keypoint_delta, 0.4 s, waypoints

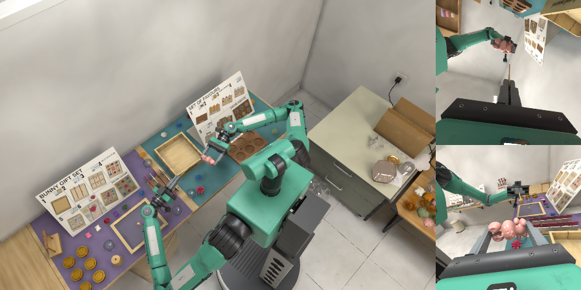R -80 1432 821, -55 16 -82, -82 8 57, 76. L -233 1399 702, 61 -18 77, -75 19 63, 2. Base. Camera 1630, -2 84 54, 100 2 0

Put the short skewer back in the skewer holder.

R492503499547597531543571489 L500500500503499497496501502 B500500500
